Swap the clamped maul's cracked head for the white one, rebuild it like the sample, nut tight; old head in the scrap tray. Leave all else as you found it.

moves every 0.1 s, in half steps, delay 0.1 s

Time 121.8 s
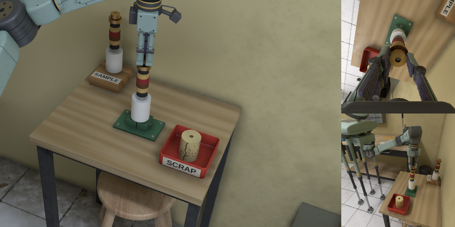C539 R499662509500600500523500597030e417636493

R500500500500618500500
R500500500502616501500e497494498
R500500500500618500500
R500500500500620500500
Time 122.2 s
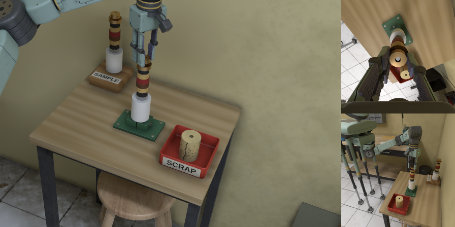C539 R499662509500600500590500544030e417636493

R500500500500618500500e498500499
R500500500500618500500e496490495
R500500500500620500500
R500500500500620500500
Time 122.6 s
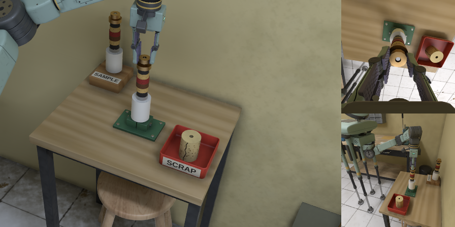C539 R499662509500600500591500458030e417636493

R500500500500618500500
R500500500500608500500
R500500500500568500500
hold
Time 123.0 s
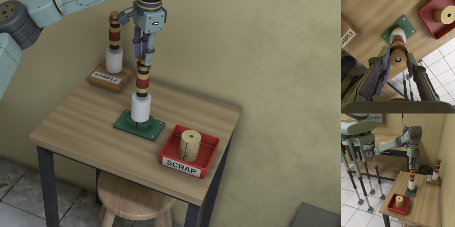C539 R499663509500600500539500408030e419639494

hold
hold
R500500500500500500510e497492498
R500500500500492500508e490480494
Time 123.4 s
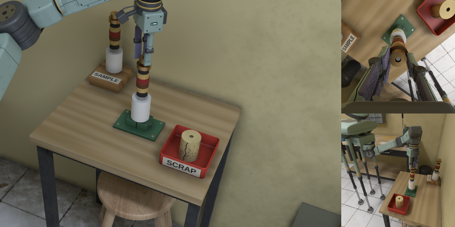C539 R499663509500600500538500407031e418639494

R500500500500450500500e487470490
R500500500500406500500
R500500500500386500500
R500500500500384500500
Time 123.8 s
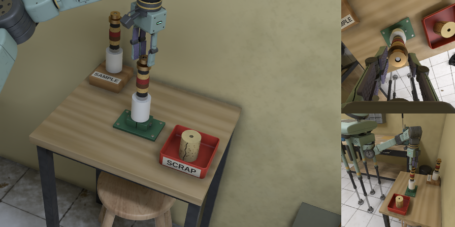C539 R499663509500600500582500443038e417633492

R498498499500380500500
R499500502501382498500e493488496
R500500500501384498500
R500500500500382500500
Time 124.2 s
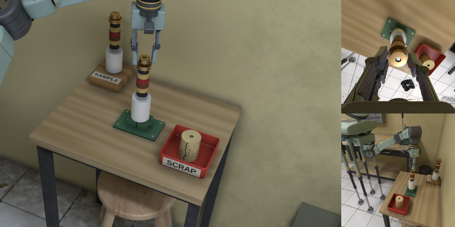C539 R499663509500600500596500528038e415630490

R500500500500382500500
R500500500500382500500
R500500500498384499500e497486493
R500498500498384499500e499504502
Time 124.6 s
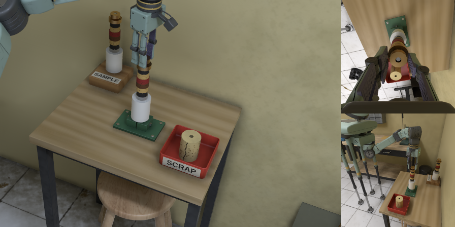C539 R499663509500600500538500593038e415626488

R500500500500384500500
R500502500500384500500e502500501
R500498500500380500500e501504503
R499500502500382500500e500508504
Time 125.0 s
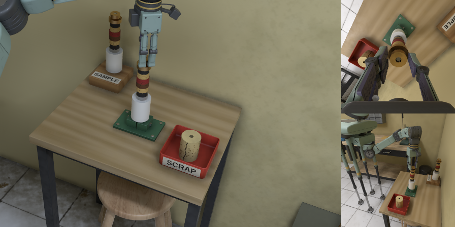C539 R499662509500600500452500588038e415626488

R500500500500382500500e499502502
R501500498500382500500e497498498
R500500500500384500500e500502500
R500500500500384500500
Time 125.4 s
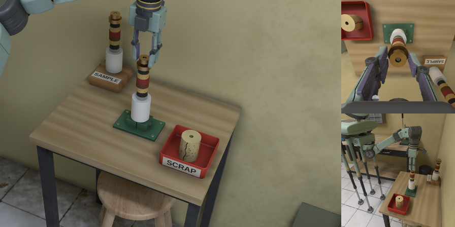C539 R499663509500600500402500519038e414627489

R500500500500380500500e502502501
R500498500500382500500
R500502500500382500500e501504503
R500500500500384500500e501504503
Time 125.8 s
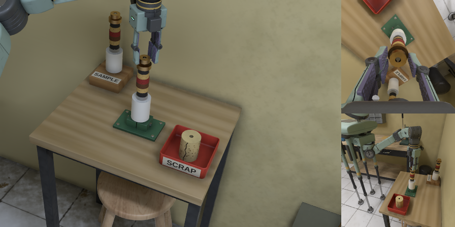C539 R499662509500600500424500435038e415626488

R500500500498382499500
R500500500500390500487
R500500500500434500500
R500500500500484500500
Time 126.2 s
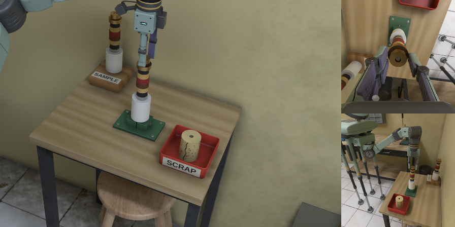C539 R499663509500600500486500401038e414623487

R499500502500544500500
R500500500500592500500
R500500500500614500500
R500500500500616500500
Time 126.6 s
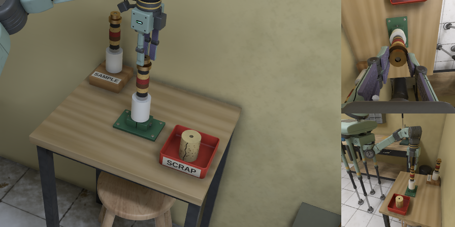C539 R499663509500600500435500424031e415627489

R500500500500616500500
R500500500500620500500
R500500500500618500491
R500500500500618500500
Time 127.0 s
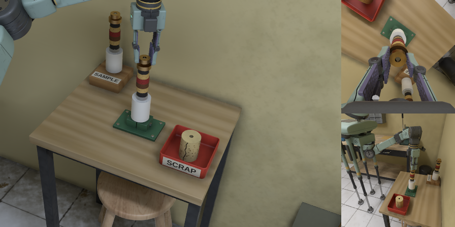C539 R499663509500600500400500501030e416632491

R500500500500620500500
R500500500500616500500e508526510
R500500500500618500500
R500500500500616500500e500500500
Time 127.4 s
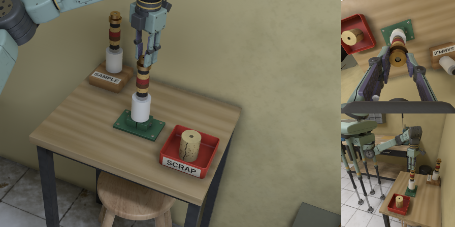C539 R499663509500600500438500579030e417637493

R500500500500618500500
R500500500500616500500
R498500499500616500500e497496498
R498500499500620500500e495490497
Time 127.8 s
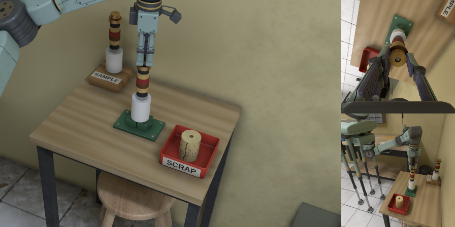C539 R499663509500600500523500597030e417636493

R498500499500616500500
R498500499500618500500e500500500
R498500499500620500500e497494498
R498500499500620500500
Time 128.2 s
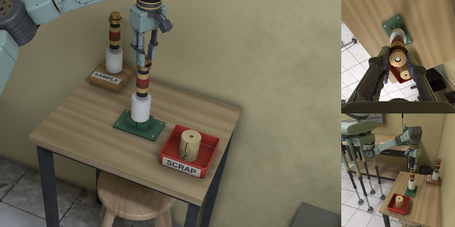C539 R499663509500600500590500544030e417636493

R498500499500618500500e499502502
R498500499500616500500e497494498
R500500500500618500500
R500500500500620500500
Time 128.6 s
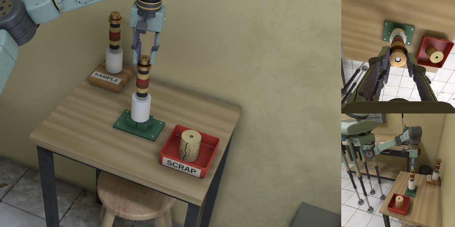C539 R499663509500600500591500458030e417636493

R500500500500618500500
R500500500500610500500
R500500500500568500500
hold
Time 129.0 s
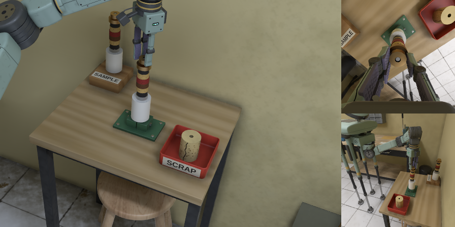C539 R499663509500600500539500408030e418639494

hold
R500500500500500500500
R500500500500500500510
R500500500500500500508
R500500500500492500500
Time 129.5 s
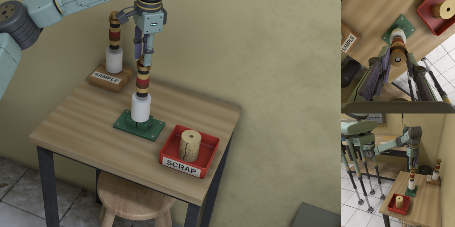C539 R499663509500600500538500408032e418639494

R500500500500450500500
R500500500500406500500
R499500502500388500500
R499500502500384500500
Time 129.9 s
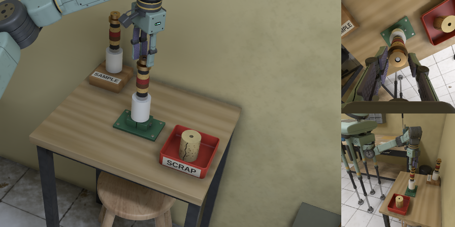C539 R499663509500600500576500435038e418637493

R500500500501384498500
R500500500500384500500
R500500500500384500500
R500500500500380500500
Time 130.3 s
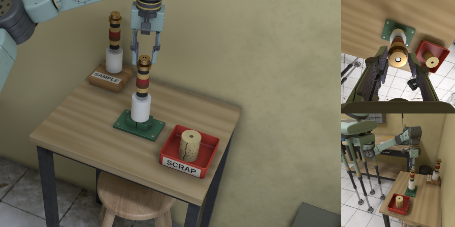C539 R499663509500600500598500517038e416633492

R500500500500382500500
R500500500500382500500
R500500500501384498500e492470486
R500500500501384498500
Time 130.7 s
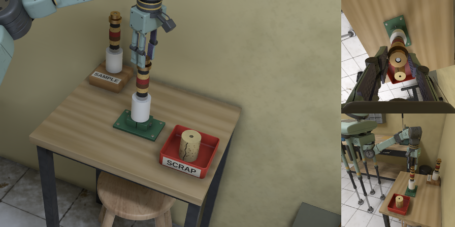C539 R499663509500600500548500588038e415628489

R500498500500384500500e498494496
R500498500498382499500
R500502500498382499500e499504502
R500500500500384500500e499502502
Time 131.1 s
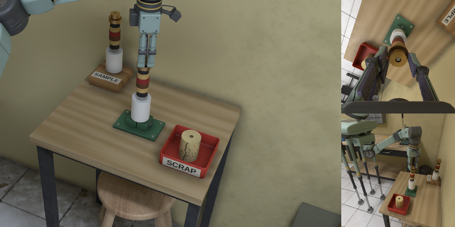C539 R499663509500600500462500592038e415626488

R500500500500384500500e500500500
R500500500500384500500e500500500
R500500500500382500500e499496497
R500500500500382500500e499502502
